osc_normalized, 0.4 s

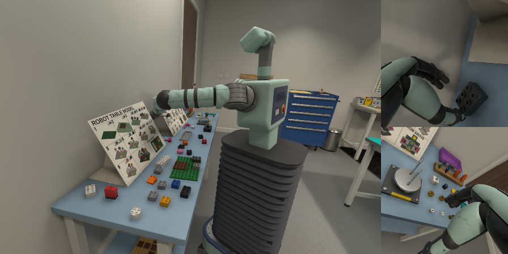R 440 -372 182, 0 0 -100, 100 0 0, 81, tips 13 -10 103, 18 89 104, 3 90 105. L 644 270 57, 1 25 -97, -100 3 0, 47, tips 13 -9 105, 18 -69 105, 3 -69 105. Base. Camera -288 930 483, 61 -72 -33, -75 -66 5

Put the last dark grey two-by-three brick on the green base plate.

[0.000, 0.000, 0.000, 0.000, 0.000, 0.000, -1.00, 0.000, 0.000, 0.000, 0.000, 0.000, 0.000, 0.000, 0.000, 0.000, -0.010, -0.007, -0.169, 0.001, 0.001, -0.007, -0.16, 0.000, 0.000, 0.000, 0.000, 0.000, 0.000, 0.000, 0.000, 0.000, 0.000, 0.000, 0.000]
